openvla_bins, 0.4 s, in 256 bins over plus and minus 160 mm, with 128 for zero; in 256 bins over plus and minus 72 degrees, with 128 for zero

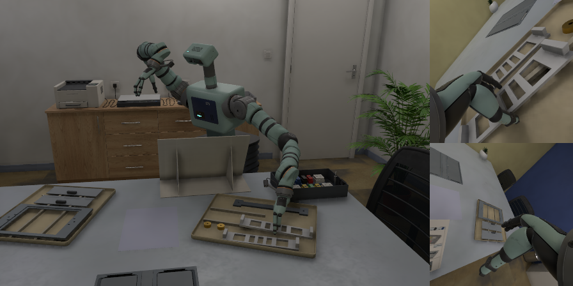R -309 -231 1644, 0 95 31, -70 22 -68, 81, tips 13 -10 103, 18 89 104, 3 90 105. L 229 313 1349, -6 94 33, 24 -31 92, 43, tips 13 -2 104, 13 -77 105, 5 -37 62. Base. Camera 742, 0 -95 -31

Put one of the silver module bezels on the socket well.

128 128 128 128 128 128 255 128 128 128 128 128 128 128 128 128 129 129 128 128 128 128 108 128 123 128 128 133 128 128 128 128 128 128 128
